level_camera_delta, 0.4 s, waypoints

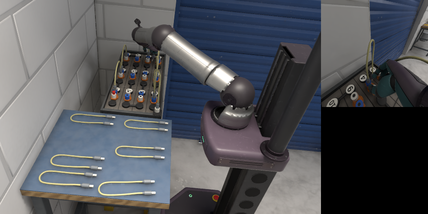R -10 702 1447, -24 82 53, 91 0 41, 10, tips 15 29 124, 15 65 125, 6 43 75, -10 40 66, -22 40 59. Base. Camera 792, 5 61 79, 100 -9 0

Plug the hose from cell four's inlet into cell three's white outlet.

R525496521472478497501t500500500i500500500m501501500r500500500l500500500
